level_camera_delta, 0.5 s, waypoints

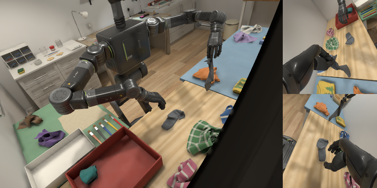R -36 653 646, 0 100 -1, 92 0 40, 44, tips 15 18 124, 21 76 125, 4 77 125, -13 77 122, -28 79 109. L 330 531 898, -3 100 -8, 38 9 92, 0, tips 15 -45 124, 25 -47 125, 5 -49 126, -13 -47 122, -28 -49 110. Base. Camera 1619, -11 64 76, 99 17 0

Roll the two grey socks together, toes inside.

R500501498500500500499t500500500i500499500m500500500r500500500l500500500 L499500499500501500500t502480491i495511495m499507496r500500500l501499500 B500500500
